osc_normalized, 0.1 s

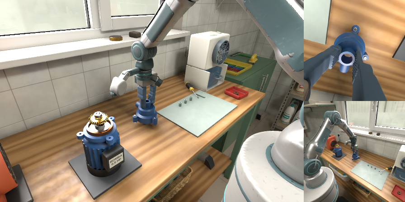R 542 265 109, 0 0 -100, -39 92 0, 33. Base. Camera -127 487 539, 81 -31 -50, -35 -94 3

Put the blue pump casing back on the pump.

[-0.015, 0.013, 0.098, 0.000, 0.000, 0.000, 1.00, 0.000, 0.000, 0.000]
